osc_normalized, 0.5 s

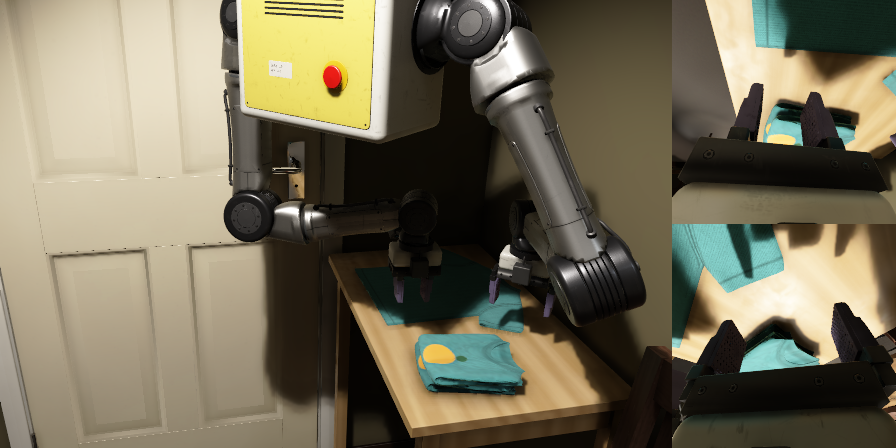R 256 -269 869, 0 -1 -100, 17 -98 0, 94. L 143 -87 869, 0 0 -100, 71 -70 0, 42. Base. Camera -789 -623 1438, 73 57 -37, 62 -78 2

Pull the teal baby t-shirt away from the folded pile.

[0.000, 0.000, 0.000, 0.000, 0.000, 0.000, -1.00, 0.000, 0.000, 0.000, 0.000, 0.000, 0.000, 0.10, 0.000, 0.000, 0.179]
